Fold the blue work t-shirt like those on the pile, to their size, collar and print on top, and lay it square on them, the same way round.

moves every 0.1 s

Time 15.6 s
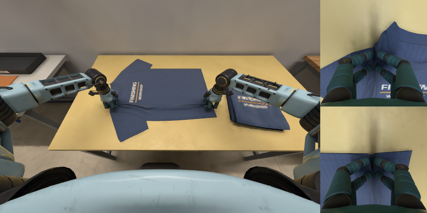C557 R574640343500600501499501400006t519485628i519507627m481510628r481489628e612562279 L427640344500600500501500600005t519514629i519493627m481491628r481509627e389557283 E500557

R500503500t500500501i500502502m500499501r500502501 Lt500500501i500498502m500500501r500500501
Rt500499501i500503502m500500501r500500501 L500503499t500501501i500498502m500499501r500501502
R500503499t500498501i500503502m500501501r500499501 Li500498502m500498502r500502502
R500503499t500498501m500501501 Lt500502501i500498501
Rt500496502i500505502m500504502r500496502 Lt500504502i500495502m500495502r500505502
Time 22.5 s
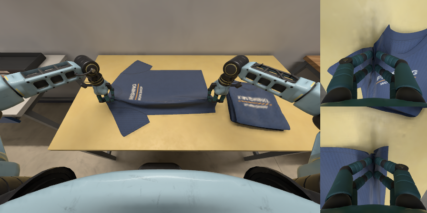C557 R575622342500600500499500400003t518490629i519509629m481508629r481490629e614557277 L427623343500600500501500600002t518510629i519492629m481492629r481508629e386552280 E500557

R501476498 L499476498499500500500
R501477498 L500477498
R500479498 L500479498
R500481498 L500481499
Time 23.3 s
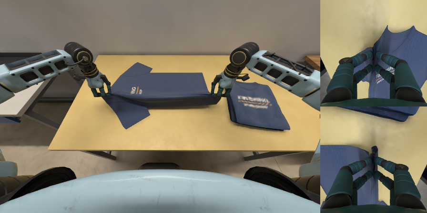C557 R575611342500600500499500400003t518491629i519509629m481508629r481490629e615554276 L427611342500600499501501600002t518510629i519492629m481492629r481508629e385549279 E500557

hold
hold
R500499499
hold
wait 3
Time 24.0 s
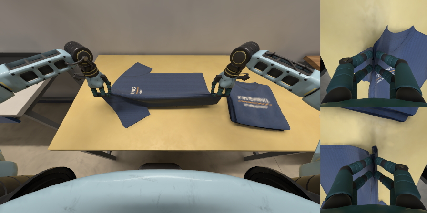C557 R575611342500600500499500400003t518491629i519509629m481508629r481490629e615554276 L427611342500600499501501600002t518510629i519492629m481492629r481508629e385549279 E500557

Re499495502
R500497498 L499497499e501494501
R500492499e499490501 L499493499e501490501
R500486499e499488501 L499487499e501485501
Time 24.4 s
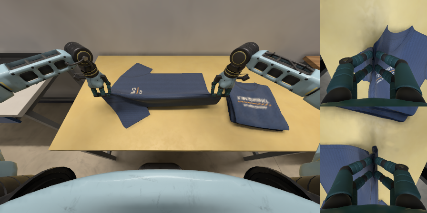C557 R575612341500600500499500400003t518491629i519509629m481508629r481490629e615554276 L427612342500600499501501600002t518510629i519492629m481492629r481508629e385549279 E500557

R501481499e499483502 L500481498e501481502
R501476499e499477502 L500475498e501477501
R500470499e499476501 L500470499e501475501
R500468499e499474502 L500468499e501473501
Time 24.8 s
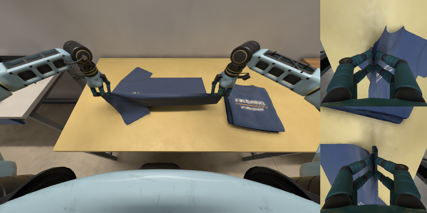C557 R575610342500600500499500400003t518491629i519509629m481508629r481490629e615554276 L427610342500600500501500600002t518510629i519492629m481492629r481508629e385549279 E500557

R500471498e499476502 L500471499e501475502
R500474498e499475502 L500474499e501476502
R500474499e499475502 L500474499t501475484e501476502
R500475499e499475502 L500475499e500476501
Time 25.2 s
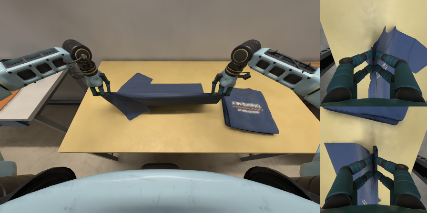C557 R575609342500600500499500400003t518491629i519509629m481508629r481490629e615554276 L427609342500600499501501600002t518510629i519492628m481492629r481508629e385548279 E500557

R500474499e499474502 L500474498e501474502
R500472498e499474502 L500473498e501473502
R500472498e499473502 L500472499e501473502
R500471499e499473502 L500471499e501473502
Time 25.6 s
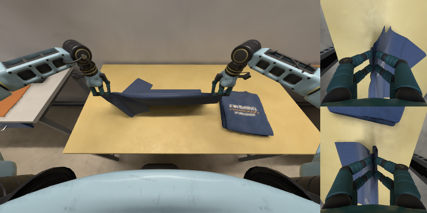C557 R575609341500600500499500400003t518491629i519509629m481508629r481490629e615554276 L427609342500600499501501600002t518510629i519492628m481492629r481508629e385549279 E500557

R500473499e499473502 L500472499e501473502
R500474499e499473502 L500473499e501473502
R500473499e499473502 L500473499e501473502
R500473499e499473502 L500473498e501473502
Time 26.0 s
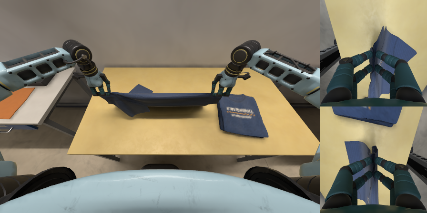C557 R575610341500600500499500400003t518491629i519509629m481508629r481490629e615554276 L427610342500600499501501600002t518510629i519492628m481492629r481508629e385549278 E500557

R501471499e499473502 L500472498e501473502
R500471498e499473502 L499472498e501473502
R500471498e499473501 L499471499e501473501
R500472498e499473502 L500472499e501473502
